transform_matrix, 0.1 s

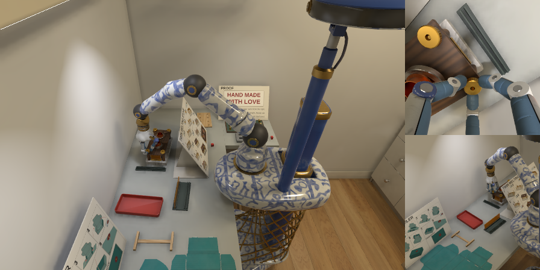R 591 -164 101, 0 0 -100, 94 35 0, 19, tips 0 -18 147, 15 9 146, -15 9 147. Base. Camera 308 827 993, -1 -78 -62, -100 1 1
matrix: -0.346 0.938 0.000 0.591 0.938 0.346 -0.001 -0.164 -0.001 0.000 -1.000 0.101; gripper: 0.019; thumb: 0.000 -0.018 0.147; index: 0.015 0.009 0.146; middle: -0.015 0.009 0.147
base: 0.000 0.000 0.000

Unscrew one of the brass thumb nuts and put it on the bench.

matrix: -0.735 0.678 0.000 0.591 0.678 0.735 -0.001 -0.164 -0.001 0.000 -1.000 0.101; gripper: 0.005; thumb: 0.000 -0.009 0.143; index: 0.006 0.003 0.141; middle: -0.004 0.002 0.141
